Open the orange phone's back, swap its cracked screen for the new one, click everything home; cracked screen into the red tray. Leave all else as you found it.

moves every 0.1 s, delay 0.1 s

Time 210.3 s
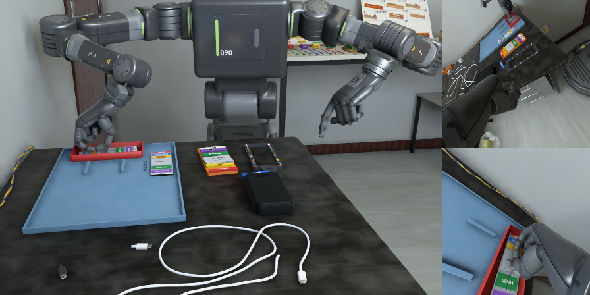C520 R422601513500600500400500491000t518539606i520551608m507545563r490542556l478542551e391536568 L574585505511599502597488523000t533423594i528391621m506459564r490463559l478463555e639553565

Rt500495500i499507500m500499503r500499502l500499501
Rt500494500i499509500m500499507r500499504l501497503
Rt500497500m500498507l501498505
Ri499503500m500500506r500499506l500499503
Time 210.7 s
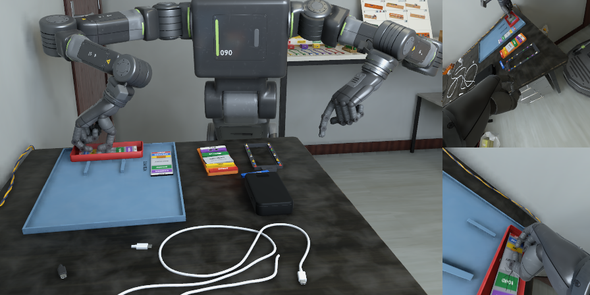C520 R422601513500600500400500491004t517533606i519560607m507544568r490541559l479539553e391536568 L574585505511599502597488523000t533423594i528391621m506459564r490463559l478463555e639553565

Rm500500505l500500502
R500493500r500500504l500500502
R500482500r500500502
R500472501r500500502l501500502
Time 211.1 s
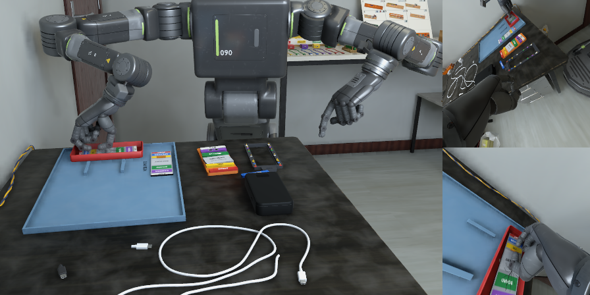C520 R422600513500600500400500491005t517533606i518561607m507543573r490540565l478539557e391536568 L574585505511599502597488523000t533423594i528391621m506459564r490463559l478463555e639553565

R500469501l501500502e499484501
R500476501e500484500
R500487501l500500501
R500496501l500500501
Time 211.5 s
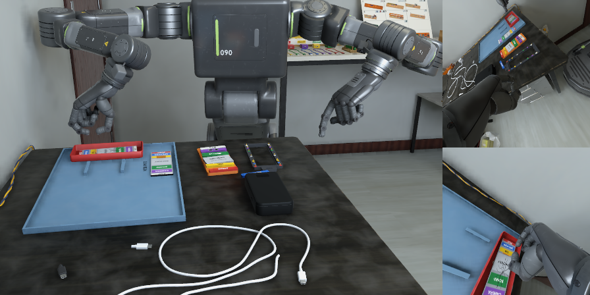C520 R422589513500600499400500491005t517533606i518561607m507543574r490540566l479539559e390531568 L574585505511599502597488523000t533423594i528391621m506459564r490463559l478463555e639553565

hold
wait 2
Rt501497504i499505506
Rt500485514i497518516
Rt499470518i496534517
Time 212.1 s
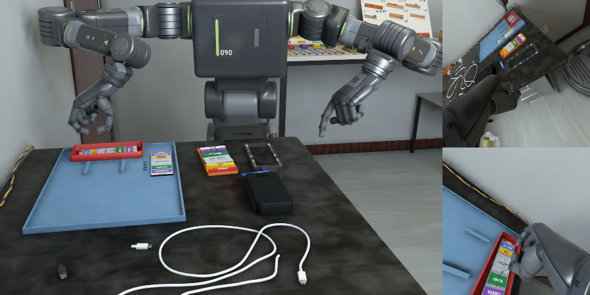C520 R422589513500600500400500491009t518531609i517565612m507543574r490540566l478539560e390530568 L574585505511599502597488523000t533423594i528391621m506459564r490463559l478463555e639553566

Rt498464512i499533509
Rt499471503i501523499
Rt498484498
hold
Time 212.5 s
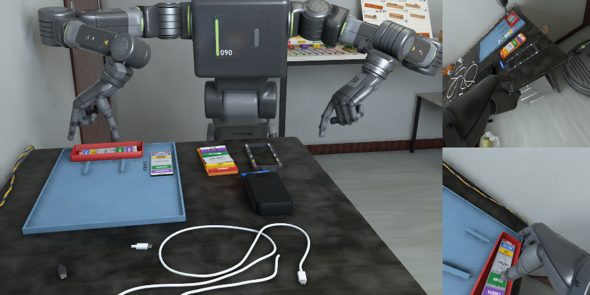C520 R422589513500600500400500491066t516492624i515603625m507543574r490540566l478539560e390530568 L574585505511599502597488523000t533423594i528391621m506459564r490463559l478463555e639553566

hold
R513499496t500502501i500497501e509493487
R528500490t500508501i500492501e520486473
R543500483t500511501i500488501e533478460
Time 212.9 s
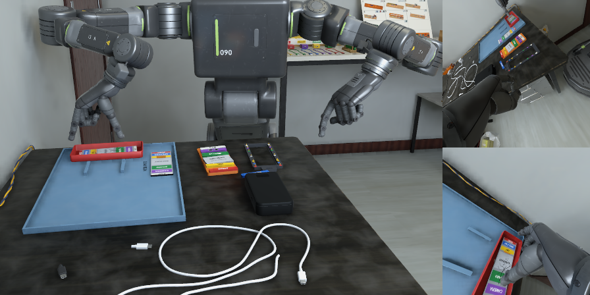C520 R425589512500600500400500491070t515489623i515603625m507543574r490540566l478539560e391529567 L574585505511599502597488523000t533423594i528391621m506459564r490463559l478463555e639553565

R551502480500501500500t500513501i500488500e542475455
R555502478500501500500i500488500e549478455
R555501478500501500500i500487500e552481460
R554500479500501500500t500503498i500487500e552489465
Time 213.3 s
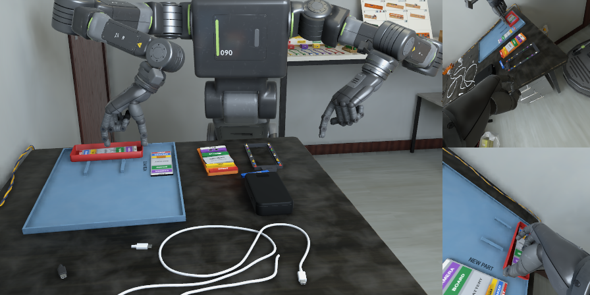C520 R446591504500600500400500492046t515503626i515586625m507543574r490540566l478539560e407521551 L574586505511599502597488523000t533423594i528391621m506459564r490463559l478463555e639553565

R550503481t500508499i500490500e548500471
R537508486t500511500i500495500
R521511492t500512500i500497500
R507509498t500502500i500497500
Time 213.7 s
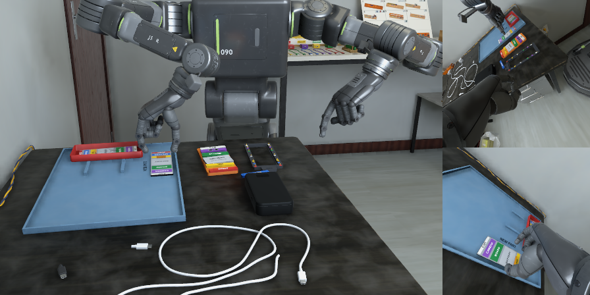C520 R464593497499600500400499493032t515512624i515575625m507543574r490540566l478539560e426519539 L575586505511599502597489523000t533423594i528391621m506459564r490463559l478463555e639552566

Rt500509499i501488498m500500499r500500498l501500499
Rt500502500i499500500m500500501r501500500l501500500
R500499501t500501500i500502500r500500501
Rt500501500i499506501r500500501l500500501
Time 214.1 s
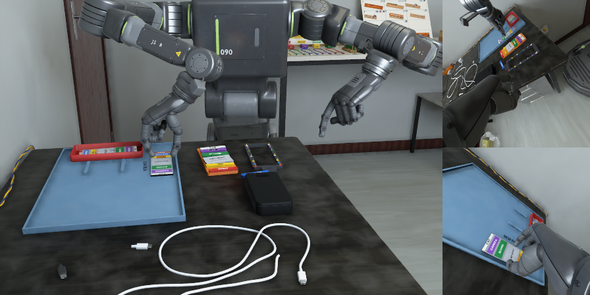C520 R465595497499600500400499493023t515519624i515570625m507543574r490540566l479539559e428521538 L574585505511599502597489523000t533423594i528391621m506459564r490463559l478463555e639552566

Rt500501500
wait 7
R497505502500497500500
R495510503500493500500
R496511503
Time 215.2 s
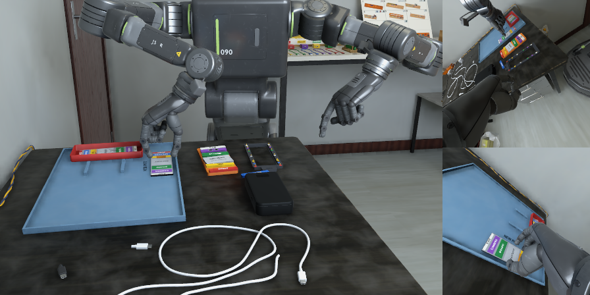C520 R465595497499600500400499492024t515519624i515573625m507543575r490540566l479539560e428521538 L575585505511599502597489523000t533423594i528391621m506459564r490463559l478463555e639552566

R497507502
R499504501
hold
hold
